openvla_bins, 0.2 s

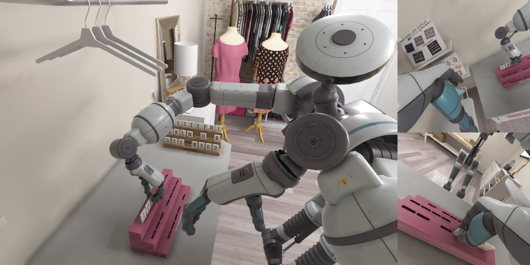R -197 267 977, -13 85 51, 96 24 -16, 5, tips 21 44 154, 30 69 156, 6 70 154. L 56 188 476, -4 86 51, 100 4 0, 119, tips 21 14 152, 30 -130 154, 6 -130 154. Base. Camera 894, 5 -86 -50

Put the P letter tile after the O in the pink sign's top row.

128 126 127 128 128 128 27 128 123 128 128 133 128 128 133 128 128 128 128 128 128 128 255 128 128 128 128 128 128 128 128 128 128 128 128
